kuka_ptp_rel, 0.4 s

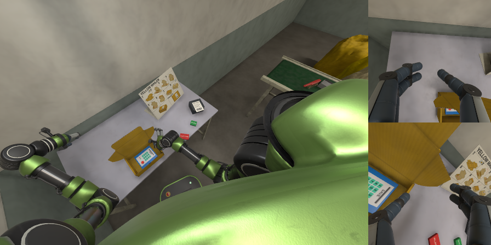R joints -28 -9 103 21 -68 40, 497 13 194, 79 19 -59, 58 -54 61, 79, tips 0 -49 146, 12 48 147, -12 48 147. L joints 35 15 108 51 -102 82, 578 429 371, 50 10 -86, 28 -96 5, 30, tips 0 24 146, 12 -23 146, -12 -23 146. Torso joints 797. Base. Camera 93 -26 1006, 45 -21 -87, -42 -91 0

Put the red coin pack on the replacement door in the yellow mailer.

R: PTP_REL {A1 3.81, A2 0.29, A3 -1.13, A4 -7.68, A5 1.95, A6 -27.89}
R: GRIP(65.6)
R: SET_thumb({thumb_x 0.0, thumb_y 5.6, thumb_z 0.1})
R: SET_index({index_x 0.0, index_y -5.1, index_z 0.0})
R: SET_middle({middle_x 0.0, middle_y -4.8, middle_z 0.0})
L: PTP_REL {A1 -0.01, A2 -0.02, A3 0.06, A4 0.00, A5 -0.01, A6 0.02}
L: GRIP(30.5)
